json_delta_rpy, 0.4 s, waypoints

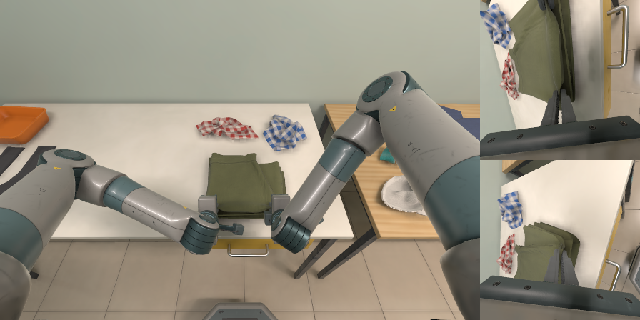R 483 -114 857, 64 -1 -77, -77 -2 -64, 7. L 480 88 858, 64 0 -77, -77 -2 -64, 7. Base. Head 0 50. Camera 133 0 1530, 64 0 -77, 0 -100 0

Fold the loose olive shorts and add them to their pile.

{"right": {"position": {"x": -10.6, "y": 1.5, "z": -0.6}, "rotation": {"roll": 0.0, "pitch": 3.9, "yaw": 0.0}, "grip": 0.03}, "left": {"position": {"x": -9.5, "y": 1.5, "z": -0.3}, "rotation": {"roll": 0.0, "pitch": 3.8, "yaw": 0.0}, "grip": 0.04}, "base": {"forward": 0.1, "left": 0.0, "turn_left": 0.0}, "head": {"pan": 0.0, "tilt": 0.4}}
